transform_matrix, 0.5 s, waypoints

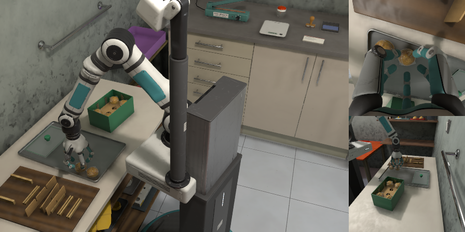R 456 205 58, 0 -1 -100, 91 -41 0, 54, tips 0 -35 146, 33 -10 146, 21 28 146, -20 28 146, -33 -11 147. Base. Camera -548 920 1223, 45 -65 -62, -82 -57 0
matrix: 0.409 0.913 -0.002 0.456 0.913 -0.409 -0.006 0.205 -0.006 0.001 -1.000 0.058; gripper: 0.054; thumb: 0.000 -0.035 0.146; index: 0.033 -0.010 0.146; middle: 0.021 0.028 0.146; ring: -0.020 0.028 0.146; little: -0.033 -0.011 0.147
base: 0.000 0.000 0.000

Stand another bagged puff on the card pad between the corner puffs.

matrix: 0.414 0.910 -0.002 0.456 0.910 -0.414 0.000 0.204 -0.001 -0.002 -1.000 0.033; gripper: 0.052; thumb: 0.000 -0.034 0.147; middle: 0.020 0.028 0.147; little: -0.031 -0.010 0.146
